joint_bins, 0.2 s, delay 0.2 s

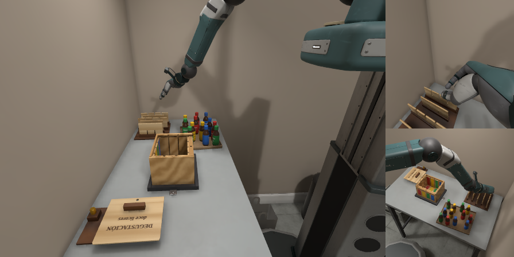R joints 27 79 69 -20 52, 736 -301 991, 57 24 -78, 41 -91 3, 1, tips 16 35 123, 16 57 124, 6 44 74. Torso joints 909. Base. Camera 300 606 1254, 25 -87 -42, -96 -27 -1

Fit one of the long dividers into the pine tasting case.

128 137 110 134 132 16 128 128 128 128 128 128 128 128 128 128 128 128 128
